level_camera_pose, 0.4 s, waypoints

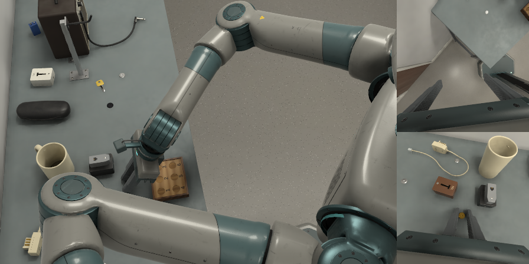R -209 1073 527, -44 89 -8, -19 0 98, 24. L -67 811 -17, 0 100 0, 47 0 88, 128. Base. Camera 1909, -1 84 54, 100 1 0
R448768382456589492481500598024 L483703246500600500547500588128 B500500500

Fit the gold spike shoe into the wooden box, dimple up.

R448768382456589492481500598016
